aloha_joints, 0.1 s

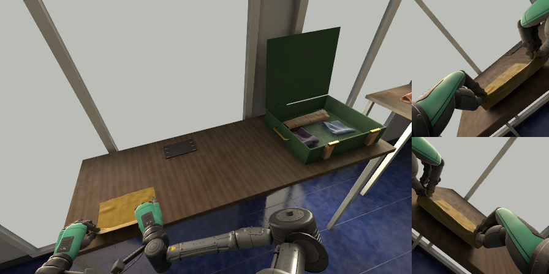R joints 52 48 -90 122 -24 -65 93, 467 -63 71, 55 10 -83, 81 16 56, 0, tips 15 40 125, 22 50 126, 3 46 125, -13 47 122, -28 88 110. L joints 78 54 -118 124 -23 -63 110, 469 110 70, 54 -11 -83, -82 16 -55, 0, tips 15 -40 125, 23 -48 125, 7 -49 127, -12 -47 122, -28 -88 110. Torso joints 325. Base. Camera 54 -214 700, 75 -18 -63, -29 -95 -8
[1.361, 0.941, -2.058, 2.167, -0.398, -1.102, 1.923, 0.00, 0.015, -0.040, 0.125, 0.023, -0.048, 0.125, 0.007, -0.049, 0.127, -0.012, -0.047, 0.122, -0.028, -0.088, 0.110, 0.901, 0.844, -1.575, 2.129, -0.427, -1.136, 1.625, 0.00, 0.015, 0.040, 0.125, 0.022, 0.050, 0.126, 0.003, 0.046, 0.125, -0.013, 0.047, 0.122, -0.028, 0.088, 0.110, 0.325, 0.000, 0.000, 0.000]

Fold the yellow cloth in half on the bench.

[1.361, 0.942, -2.059, 2.167, -0.400, -1.103, 1.923, 0.00, 0.019, -0.069, 0.111, 0.019, -0.032, 0.118, 0.005, -0.039, 0.121, -0.012, -0.047, 0.122, -0.028, -0.089, 0.110, 0.903, 0.846, -1.574, 2.131, -0.419, -1.136, 1.622, 0.00, 0.019, 0.069, 0.111, 0.018, 0.031, 0.117, 0.005, 0.038, 0.121, -0.013, 0.047, 0.122, -0.028, 0.089, 0.110, 0.325, 0.000, 0.000, 0.000]
